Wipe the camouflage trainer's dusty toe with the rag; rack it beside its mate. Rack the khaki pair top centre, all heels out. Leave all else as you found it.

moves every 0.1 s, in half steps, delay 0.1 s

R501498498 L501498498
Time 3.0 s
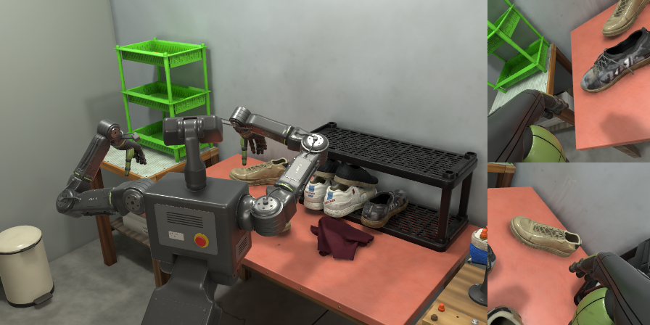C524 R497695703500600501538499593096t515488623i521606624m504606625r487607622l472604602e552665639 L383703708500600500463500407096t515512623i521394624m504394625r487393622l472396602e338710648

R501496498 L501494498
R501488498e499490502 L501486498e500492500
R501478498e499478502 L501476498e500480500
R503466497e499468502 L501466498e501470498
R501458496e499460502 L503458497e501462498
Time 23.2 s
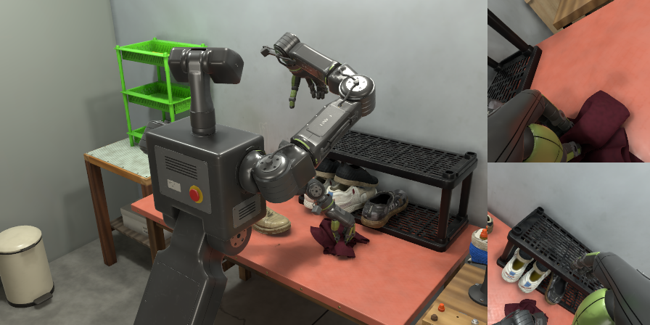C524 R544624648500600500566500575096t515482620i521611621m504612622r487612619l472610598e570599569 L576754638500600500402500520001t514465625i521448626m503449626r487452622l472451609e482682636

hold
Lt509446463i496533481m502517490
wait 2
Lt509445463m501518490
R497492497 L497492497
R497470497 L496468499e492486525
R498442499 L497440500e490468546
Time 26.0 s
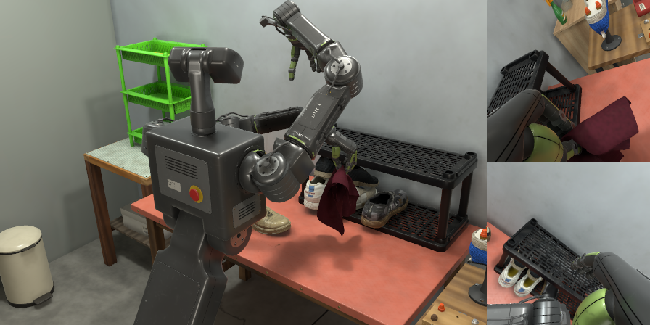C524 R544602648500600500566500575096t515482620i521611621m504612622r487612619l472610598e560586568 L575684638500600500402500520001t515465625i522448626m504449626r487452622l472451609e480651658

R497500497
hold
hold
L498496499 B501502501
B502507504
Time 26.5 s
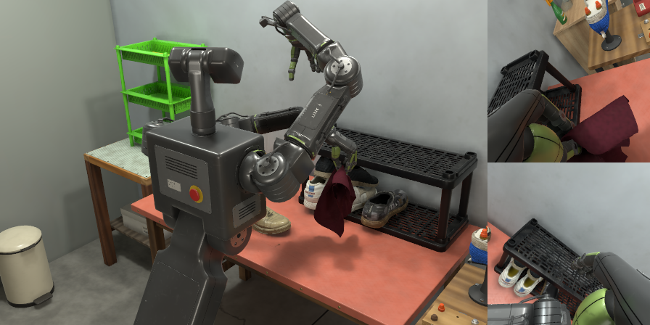C524 R544602648500600500566500575096t515482620i521611621m504612622r487612619l472610598e560587569 L575684638500600500402500520001t515465625i522448626m504449626r487452622l472451609e480651658

B504514508
R493498505 B505522512
B507529516
B509535520
B511540523
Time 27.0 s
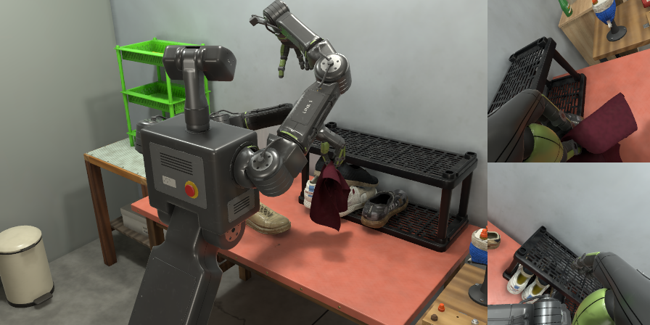C524 R531602663500600500562500578096t515482620i521611621m504612622r487612619l472610598e551586584 L563684654500600500401500515001t515465625i522448626m504449626r487452622l472451609e467651670

B512546525
B513551528
B513555531
B514559534
B515562535
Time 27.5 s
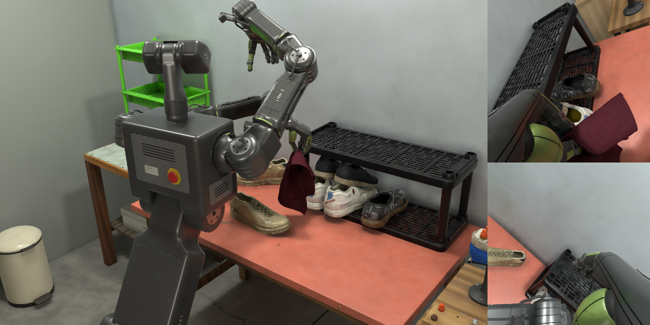C524 R503602692500600500554500584096t515482620i521611621m504612622r487612619l472610598e531586616 L535684687500600500400500505001t515465625i522448626m504449626r487452622l472451609e438651692

B516564536
B516566537
B516567537
B516567537
B516566537
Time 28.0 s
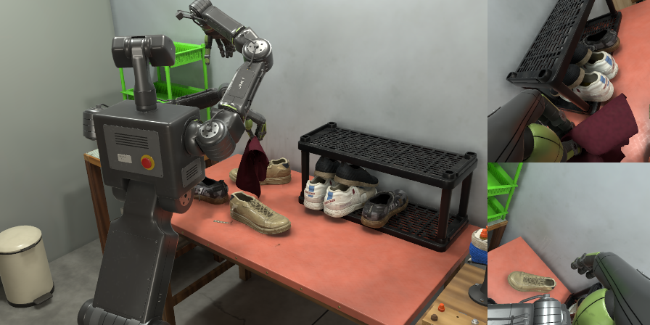C524 R461602725500600500541500591096t515482620i521611621m504612622r487612619l472610598e500586653 L494684725500600500400500491001t515464625i522448626m504449626r487452622l472451609e397651716

B516565537
B515562535
B515560534
B514556532
B513553530
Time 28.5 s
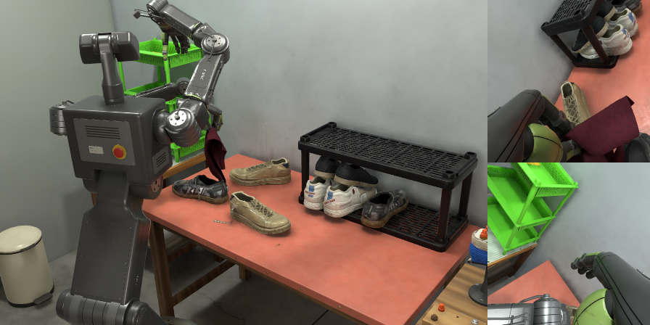C524 R418602750500600500529500596096t515482620i521611621m504612622r487612619l472610598e467586684 L451684754501600500402501478001t514464625i522449626m504449626r487452622l472451609e356651733

B512548527
B511542524
B509537520
B508531517
B507524514
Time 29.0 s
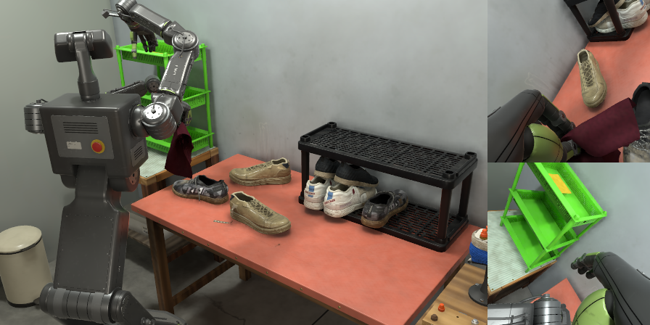C524 R388602764500600500521500598096t515482620i521611621m504612622r487612619l472610598e443586702 L421684770501600500405501470001t514464625i522449626m504449626r487452622l472451609e328651741

B505517510
B503511506
hold
hold
hold
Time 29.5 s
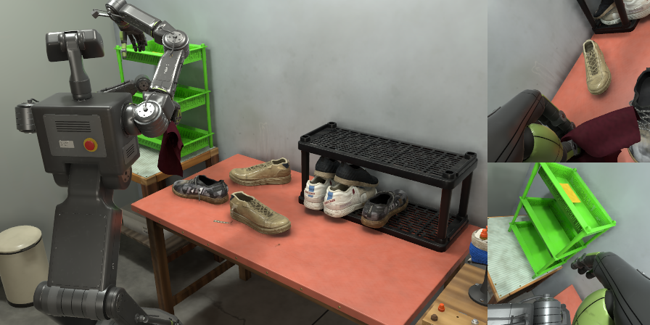C524 R381602767500600500519500598096t515482620i521611621m504612622r487612619l472610598e437586706 L414684774501600500405501468001t514464625i522449626m504449626r487452622l472451609e322651743

hold
hold
hold
hold
hold
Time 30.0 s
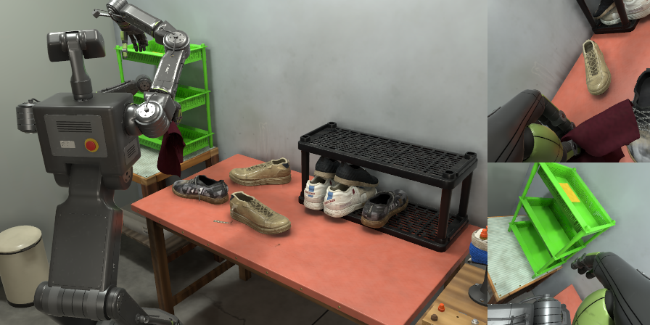C524 R381602767500600500519500598096t515482620i521611621m504612622r487612619l472610598e436586706 L414684774500600500405500468001t514464625i522449626m504449626r487452622l472451609e322651743

hold
hold
R501500496500502500500 L498500496500498500500
R507508495498508499500e501494496 L495506488497492497500
R514520493497518497500e503488490 L491516477494482498500
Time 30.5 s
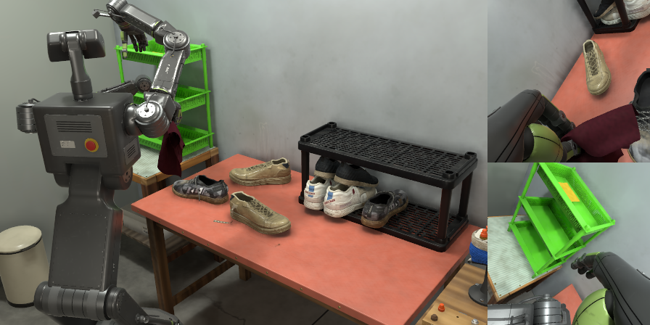C524 R382603766500600500521500598096t515482620i521611621m504612622r487612619l472610598e437586705 L414684773501600499406501466001t514464625i522449626m504449626r487452622l472451609e321652742

R520530488498528496500e505488488 L487526466491474495500
R526538485497534495500e502486488 L486532457489468494500i495533481
R528542485494536495500e501492493 L483534455488464493500
R530542486494538495500e497492495 L484534453488464493500
R529544487495538496500e495492493 L484536453488464493500
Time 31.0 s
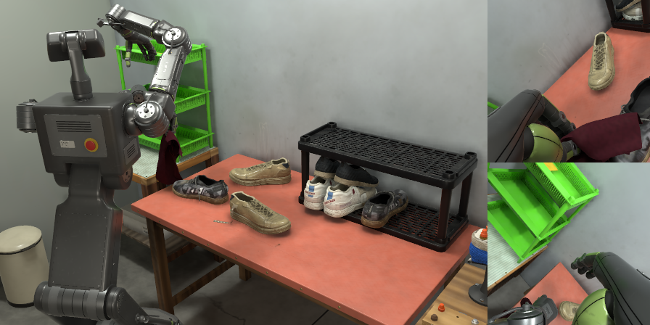C524 R389614763503600495550503587096t515482620i521611621m504612622r487612619l472610598e438583702 L410693762508599491420501440001t513465625i522449626m504448626r487452622l472451609e313660741

R530542486497538495500e493494496 L484536453488464493500
R530542486494536495500e490492497 L484534453489464491500
R530542486494536495500e488494498 L485532456490466490500
R530542486494538495500e489498501 L487528463492472491500
R530542486494538495500e489498501 L490520471494480495500m502519489
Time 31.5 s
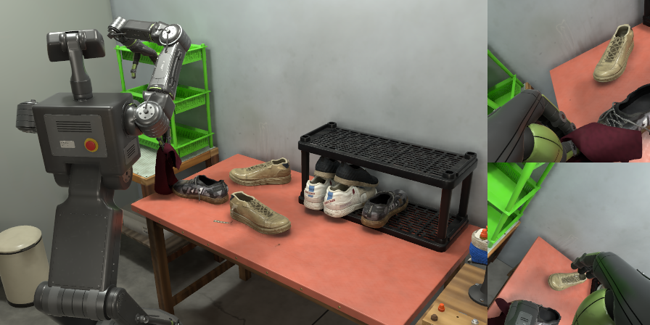C524 R397626760505599489577504564096t515482620i521611621m504612622r487612619l472610598e436581701 L407702751520597486442501419001t513465625i522450626m504448626r487452622l472451609e308672736

R531542487495536496500e491502505 L494510485497488497500
R530542486494536498500e497510510
R530544486494538498500
R531542487494538498500
R531542487493536496500
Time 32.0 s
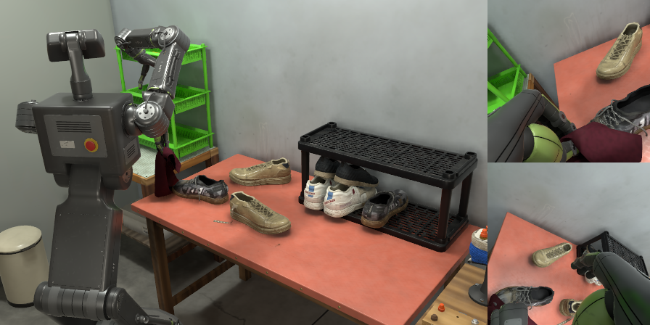C524 R406637757502598483594504534096t515482620i521611621m504612622r487612619l472610598e435583703 L406704749522597486446500416001t512464625i522450626m503448626r487452622l472451609e308674735

R533542486493536496500
R531542484494538498500
R530544486494538498500
R531542487493536499500
R531542484493536499500 L500498497
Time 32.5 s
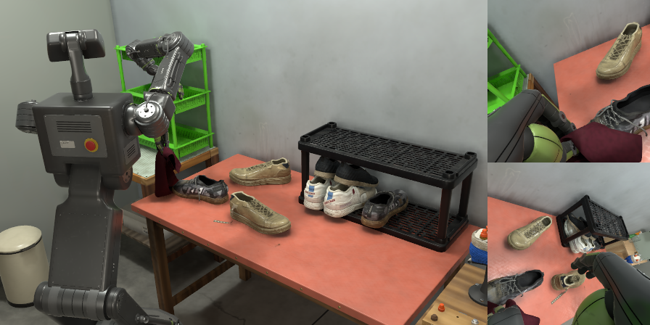C524 R414649754497597476600503500096t515482620i521611621m504612622r487612619l472610598e438590708 L406704749522597486446500416001t512464625i522450626m503448626r487452622l472451609e308673735

R531544484494538501500
R533544486494538501500
R533542486493538502500
R531542484493536502500e519526508
R531542484493536502500
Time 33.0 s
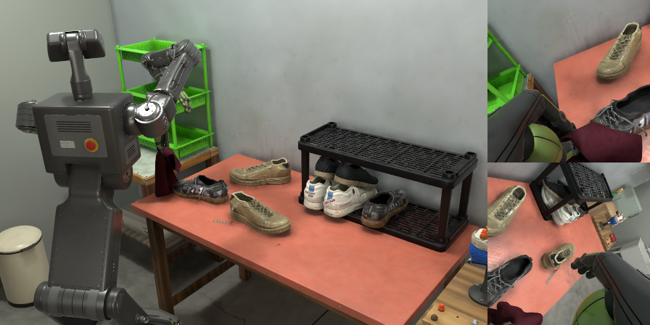C524 R422662750487595473594503465096t515482620i521611621m504612622r487612619l472610598e445597710 L406704749522597486446500416001t512464625i522450626m503448626r487452622l472451609e308674735

R530542486493536502500
R531542487495538503500
R533544486495538503500
R534544484496538505500
R532542483496536505500
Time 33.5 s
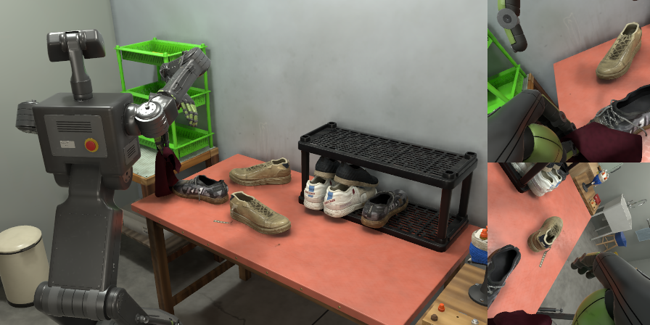C524 R431674747474593475576504435096t515482620i521611621m504612622r487612619l472610598e453605710 L406704749522597486446500416001t512464625i522450626m503448626r487452622l472451609e308674735

R531542481496536505500
R530542483496536505500
R531542484496538505500
R531542484498538506500
R531542484498536506500
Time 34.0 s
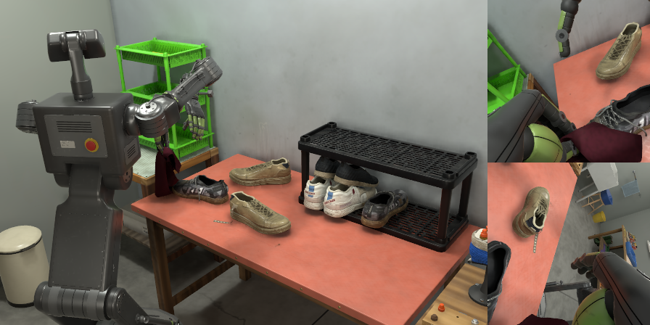C524 R439686744462591483549504413096t515482620i521611621m504612622r487612619l472610598e464613707 L406704749522597486446500416001t512464625i522450626m503448626r487452622l472451609e308674735

R530544483498536506500
R530542483498538506500
R530542483498538506500
R530542483498538506500e539542472
R530542483499536504500e540546468
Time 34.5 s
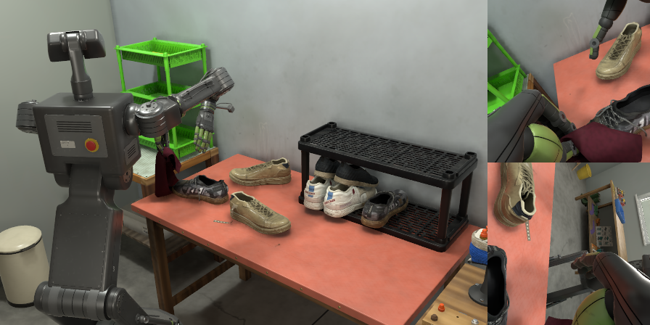C524 R447698740453588496516504401096t515482620i521611621m504612622r487612619l472610598e474623700 L406704749522597486446500416001t512464625i522450626m503448626r487452622l472451609e308674735

R530542483501536506500e536540470
R530542483499536507500e531534466
R528542482499538507500e531538466
R528544482499538507500e531542463
R528542482501536506500e526536462
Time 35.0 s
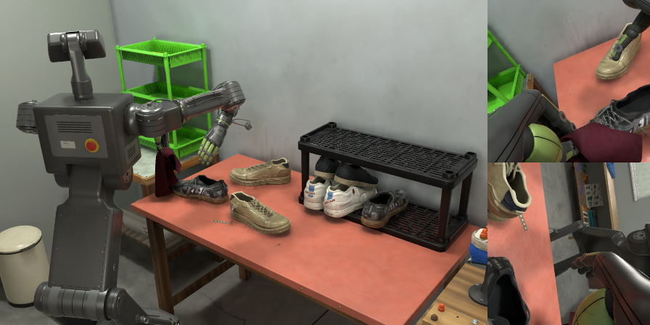C524 R456710737449585512481503402096t515482620i521611621m504612622r487612619l472610598e483633691 L406704749522597486446500416001t512464625i522450626m503448626r487452622l472451609e308674735

R528542482501536506500
R527542483501538506500
R526540485501536506500
R521532487501528506500
R515522489502522504500
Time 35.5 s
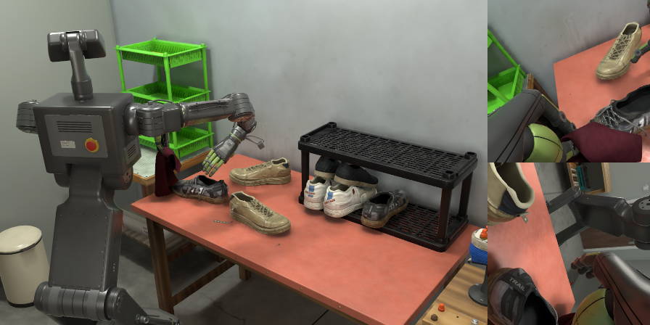C524 R463721733451582528451500413096t515482620i521611621m504612622r487612619l472610598e489640681 L406704749522597486446500416001t512464625i522450626m503448626r487452622l472451609e307674735

R508510494500512503500
hold
hold
R496498499
hold
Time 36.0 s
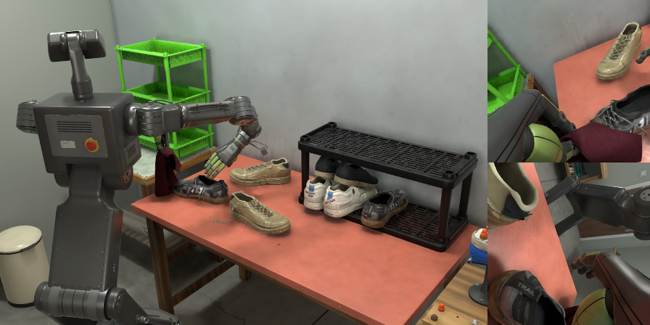C524 R464723733451582531446500416096t515482620i521611621m504612622r487612619l472610598e489641680 L406704749522597486446500416001t512464625i522450626m503448626r487452622l472451609e307674735

hold
hold
R496496499
hold
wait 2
R486520504 Lt511445464
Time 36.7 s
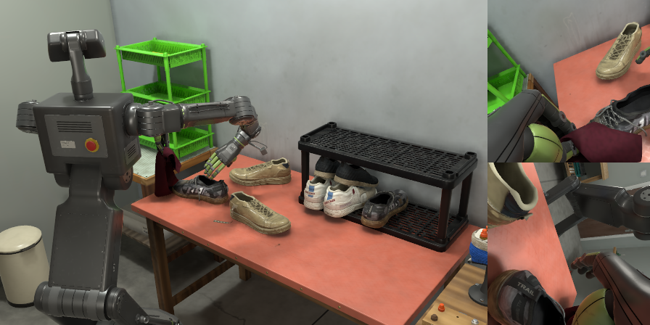C524 R464723733451582531447500416096t515482620i521611621m504612622r487612619l472610598e489641680 L406704749522597486446500416001t512464625i522450626m503448626r487452622l472451609e307674735

R475546511 Lt511446465i495531482m502518490
R465570518 Lt511446466i495530482
R459580521501502498500 Li495530483
R461576519 Lt510447467
R469560516t500504503i500496503m500494503r500494503l500493505
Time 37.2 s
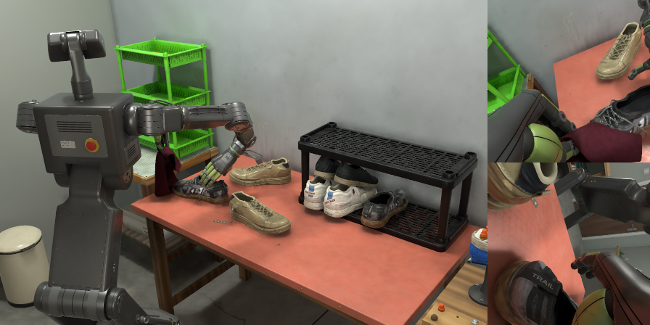C524 R457739738451582531446500416096t515482620i521611621m504612622r487612619l472610598e482653689 L406704749522597486446500416001t513464625i522449626m504448627r487452622l472451609e307674735

R475544511
R481530507t500505503i500494503m500494502r500494502l500494504
R488514505t500507502i500494502m500495500r500495500l500496502 Li495530483
Rt500501500m500495500r500495500l500496502
Ri500501500m500494500r500495500l500499500
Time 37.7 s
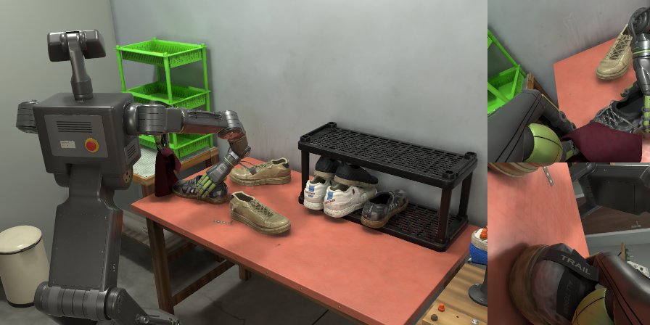C524 R452748740452582531446500416096t515489623i521605624m504604625r488603622l472601604e477659693 L406704749522597486446500416001t512464625i522449626m504448627r487452622l472451609e308674735

Rm500494500r500495500l500502499
Rm500494500r500495500
Rm500499500r500495500l500502499
Rt500527505i500490503m500495501r499500500l500496502
Rt501547502i500480504m500490500r500502500
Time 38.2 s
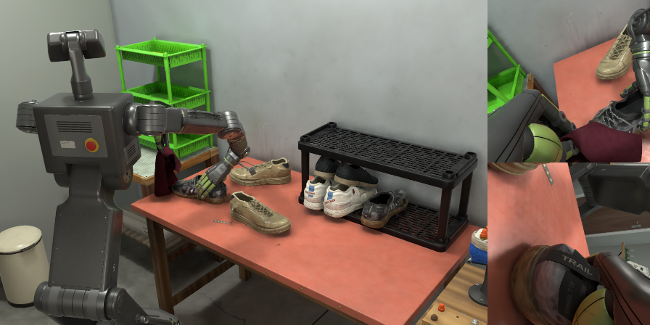C524 R452748741452582531446500416096t515487622i521606624m504599625r488595622l472602603e477659693 L406704749522597486446500416001t512464625i522449626m504448627r487452622l472451609e308674735

Rt503558495i499471504m500483499r500502500
Rt503544493i499473503m501481499
Rt503542490i500472503m501477498r500496500l501496502
hold
R497500497501500498500
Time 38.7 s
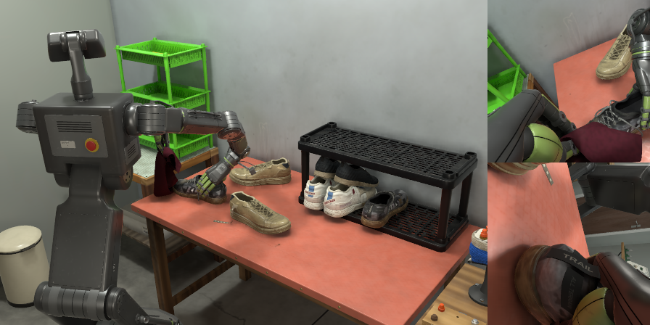C524 R452748741451582531446500416064t516514626i520594627m504592625r487595622l472597606e477659693 L406704749522597486446500416001t512464625i522449626m504448627r487452622l472451609e308674735

L501500498
Rt504546482i500473498m500473495r500495500l500496502 L517514501
Rt504545481i500469493m500474495r500486500l500487502 L536530504
L555546506
R500498497 L567556506
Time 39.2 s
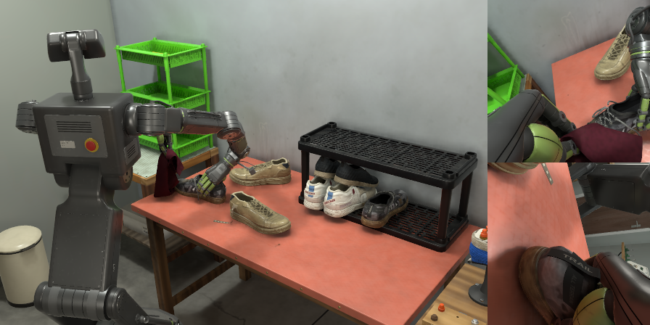C524 R452748741452582531446500416050t516520625i520585627m504584625r487584622l473585609e477659693 L412709750521597486446500416001t512464625i522449626m504448627r487452622l472451609e314676733

L572564507
Rt502540484r500499500l500499500 L566564508
L547558505
Rt505545479i500472494m501479496r500494500l500495500 L529548503e531510484
Ri500472494r500492500l500493500 L514544501e520508488
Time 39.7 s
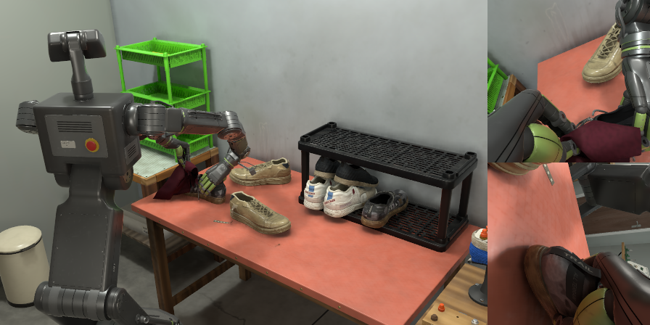C524 R452748741452582531446500416041t516524623i520581625m504579625r487579622l473581609e477659693 L428726752521597486446499416001t512464625i522449626m504448627r487452622l472451609e329680728

L507540501e512502495
Rt505544479i501472493m500479495r500492498l500496500 L504538498e510494500
L501534498e507490504
L498520499e506492502
Rt504545478i500472493m501480495r501495499l500498500
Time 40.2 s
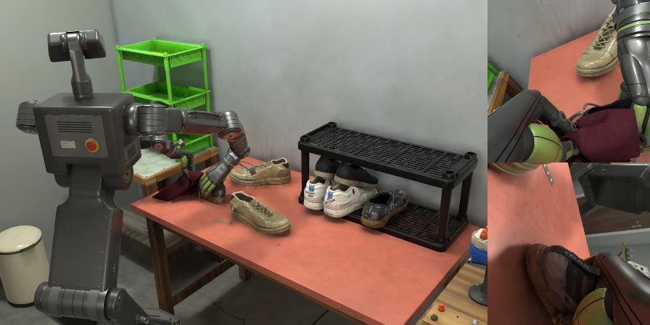C524 R452748740452582531446500416037t518525623i520579625m504576625r487571621l473573609e477659693 L430736753521597486446500416001t512464625i522449626m504448627r487452622l472451609e331679728

hold
hold
hold
Rt503546477i500472493m500480494r500495499l500499500
hold
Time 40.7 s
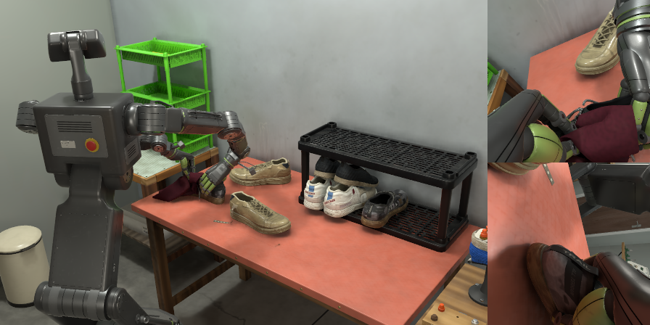C524 R452748741452582531446500416036t519526624i520578625m504575625r488569621l473571609e477659693 L430737753522597486446500416001t512464625i522449626m504448627r487452622l472451609e331679728

L496498499
hold
hold
hold
L498500499
L498504499
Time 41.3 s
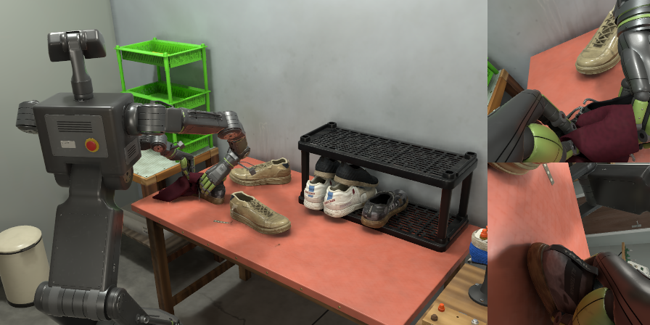C524 R452748741452582531446500416036t519526624i520578625m504574625r488569621l472570609e477659693 L430737753521597486446500416001t512464625i522449626m504448627r487452622l472451609e331679728

L492512504
L474524515
L460530526
L457526530
Rt501546476i501471492m501480494r500496499l500498500 L456522531500500500500
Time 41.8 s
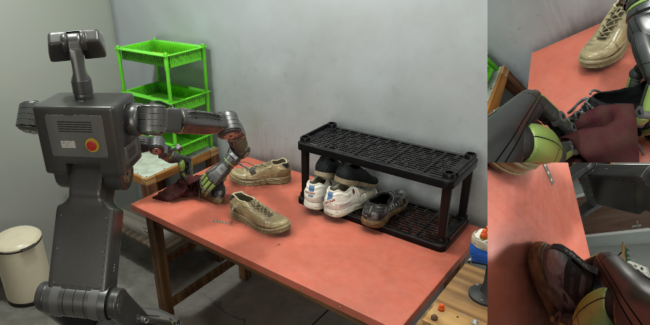C524 R452748740452582531446500416035t521526624i519578625m504574625r488567620l472570609e477659693 L425741757522597486446500416001t513464625i522449626m504448627r487453622l472451609e326681728

L455518533
L472508524
L506498499
L533492478
L547492466
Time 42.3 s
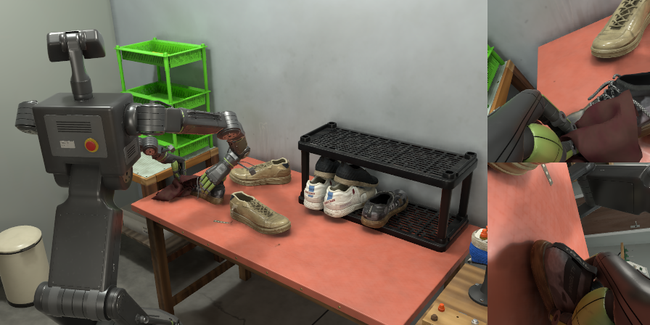C524 R452748740451582531446499416035t523526624i519578625m504573625r487566620l472569609e477659693 L420743761522597486446500416001t512464625i522449626m504448627r487453622l472451609e324681728

L549492463
L548490464
Rt498546476r500497500 L532498477
L500516503
L472524524
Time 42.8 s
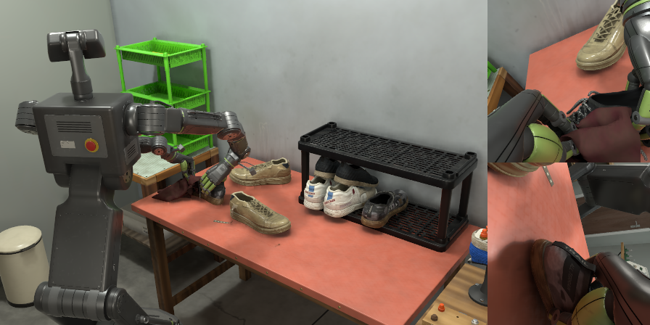C524 R452748740451582531446500416035t524526624i519578625m504573625r487565620l472569609e477659693 L430741755522597487446500416000t513464625i522449626m504449626r487453622l472451609e332681726

Rr501496499 L457524537t510448467
L451522543m501517491
L454520543
L471512528
L504500501
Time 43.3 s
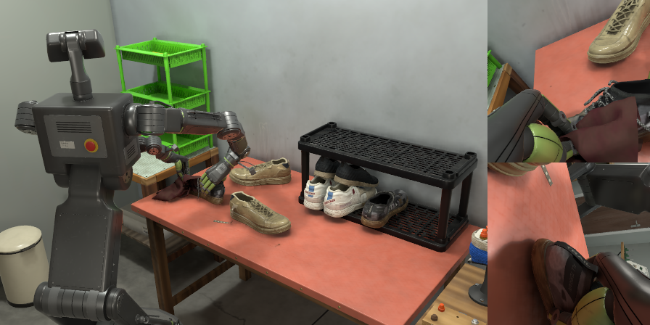C524 R452748740452582531446500416034t524526624i519578625m504573625r488564621l472569609e477659693 L421743763522597486446500416000t513464625i522450626m504448627r487453622l472451609e325681728

L532494480
L547494469
L553494464
L552492462
L536500475
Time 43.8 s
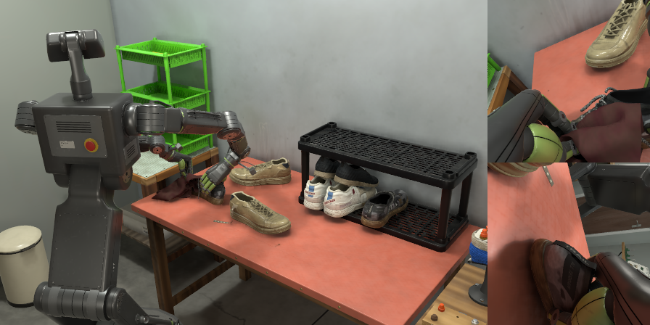C524 R452748740452582531446500416035t525526624i519578625m504573626r488564621l472569609e477659693 L429741759522597487446500416000t513464625i522449626m504449626r487453622l472451609e333681726

L502518501
L476526519
L460526532
L451524540
L453520541
